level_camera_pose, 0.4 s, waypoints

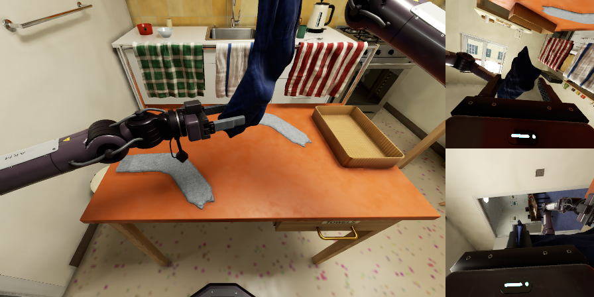R 63 -18 392, -95 0 -31, 0 100 0, 4. L 25 253 364, 95 0 31, -30 22 93, 79. Base. Head 0 46. Camera 1355, 0 72 69, 100 0 0
R516496348405500469500600500004 L506563341595500531470522593079 B500500500 E500500

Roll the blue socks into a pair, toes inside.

R519490349405500469500600500000 L496566337595500531471542586087
